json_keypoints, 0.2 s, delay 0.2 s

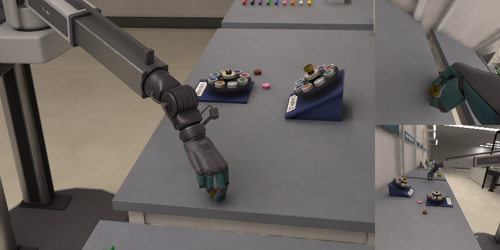R 724 -588 17, -1 0 -100, 70 -72 0, 24, tips 15 28 123, 24 67 123, 6 66 124, -9 31 79, -18 32 70. Base. Camera 969 -1817 831, -21 87 -45, 98 20 -7
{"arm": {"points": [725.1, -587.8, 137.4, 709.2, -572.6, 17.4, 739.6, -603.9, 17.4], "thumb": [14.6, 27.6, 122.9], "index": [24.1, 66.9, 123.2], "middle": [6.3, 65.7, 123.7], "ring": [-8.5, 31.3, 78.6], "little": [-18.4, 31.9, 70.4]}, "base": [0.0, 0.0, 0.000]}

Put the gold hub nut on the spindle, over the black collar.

{"arm": {"points": [724.8, -587.3, 146.8, 714.3, -577.6, 26.8, 733.9, -597.7, 26.8], "thumb": [15.7, 35.9, 120.3], "index": [23.1, 64.9, 122.2], "middle": [6.3, 61.2, 122.0], "ring": [-8.6, 30.3, 74.6], "little": [-16.3, 30.9, 66.2]}, "base": [-0.1, 0.1, 0.000]}
